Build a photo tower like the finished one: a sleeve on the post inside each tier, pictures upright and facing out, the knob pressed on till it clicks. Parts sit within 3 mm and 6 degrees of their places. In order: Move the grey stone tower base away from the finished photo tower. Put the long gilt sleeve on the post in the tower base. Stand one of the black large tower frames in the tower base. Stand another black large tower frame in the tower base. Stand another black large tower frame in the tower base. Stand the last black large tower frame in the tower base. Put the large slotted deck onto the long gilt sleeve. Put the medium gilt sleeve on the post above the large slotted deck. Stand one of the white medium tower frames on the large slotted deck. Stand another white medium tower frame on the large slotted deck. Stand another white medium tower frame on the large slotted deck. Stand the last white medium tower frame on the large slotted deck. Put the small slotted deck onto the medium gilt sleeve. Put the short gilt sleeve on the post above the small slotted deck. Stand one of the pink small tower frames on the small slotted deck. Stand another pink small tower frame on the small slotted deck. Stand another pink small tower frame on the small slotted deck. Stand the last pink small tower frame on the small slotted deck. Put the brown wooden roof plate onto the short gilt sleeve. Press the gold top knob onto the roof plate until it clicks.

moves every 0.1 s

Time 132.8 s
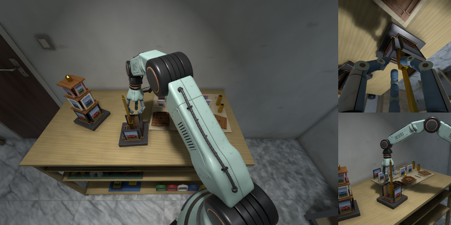C547 R455649391488598483508484402026t500479647i518510646m482510646e501553333 E466547

R545484481
R537487461
R527493445
R518500438
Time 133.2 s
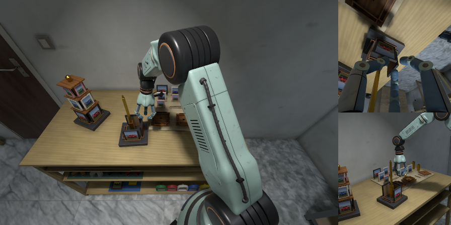C547 R470645373487598483508484402026t500479647i518510646m482510646e510535323 E466547

R511506441
R508509447
R509506459
R509502473
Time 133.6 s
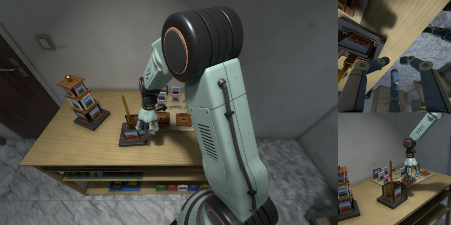C547 R474647353488598483509484402026t500479647i518510646m482510646e514525311 E466547

R506500486
R503499495
R501499499
hold
